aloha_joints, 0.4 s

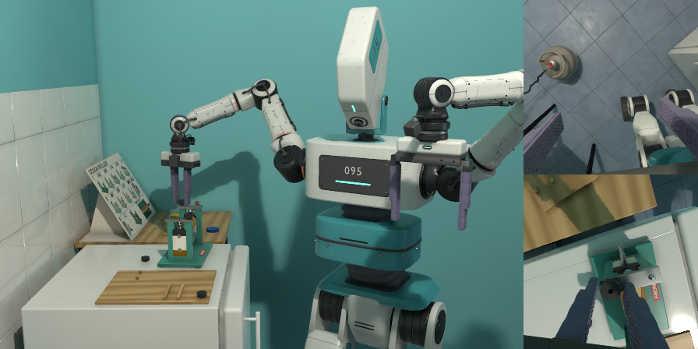R joints 39 145 -74 99 -50 69 126, 83 -656 171, 1 0 -100, -11 99 0, 34. L joints -12 137 35 111 -41 88 -141, 353 263 298, 0 0 -100, 0 -100 0, 128. Torso joints 353. Base. Camera 1494 613 607, -82 -55 -18, -55 83 -1
[-0.202, 2.389, 0.619, 1.929, -0.724, 1.529, -2.453, 1.00, 0.674, 2.539, -1.292, 1.721, -0.874, 1.210, 2.191, 0.26, 0.353, 0.000, 0.000, 0.000]

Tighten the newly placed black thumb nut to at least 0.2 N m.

[-0.202, 2.390, 0.619, 1.930, -0.724, 1.528, -2.452, 1.00, 0.853, 2.490, -1.262, 1.714, -1.028, 1.344, 1.386, 0.26, 0.354, 0.000, 0.000, 0.000]
